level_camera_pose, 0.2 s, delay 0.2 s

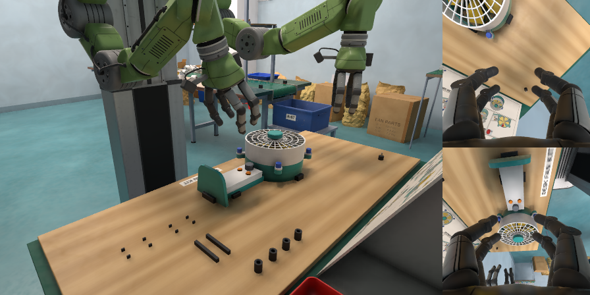R 29 172 603, 28 94 21, -61 0 79, 61, tips 18 -38 147, 18 38 147, -18 38 147, -18 -37 147. L 325 174 736, -2 100 0, 28 1 96, 60, tips 18 38 147, 18 -38 146, -18 -38 146, -18 37 146. Base. Camera 351, -1 37 93, 100 2 0
R507543401528594521439500579061t500500500i500500500m500500500r500500500 L581544434498600500528501596060t500500500i500500500m500500500r500500500 B500500500

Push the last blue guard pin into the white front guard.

R486540383523596516445500583061 L583542435500600500531500595061i500499500
